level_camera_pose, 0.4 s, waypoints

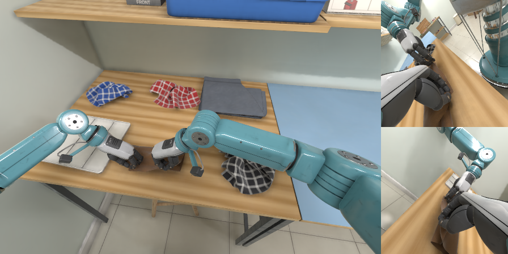R -72 495 266, 0 100 0, -97 0 22, 0, tips 15 46 121, 21 54 124, 4 56 124. L -212 531 291, 1 100 1, -100 1 8, 3, tips 16 -42 120, 21 -57 123, 4 -63 123. Base. Head 9 49. Camera 1324, 0 75 66, 100 0 0
R482624316500600500403500522000t500500500i500500500m500500500 L447633323501600501400501508003t500500500i500500500m500500500 B500500500 E500500

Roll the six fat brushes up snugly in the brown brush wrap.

Rt502512495i499491496m500495498 L447633322500600500400500508000t501494498i500505499m500505500
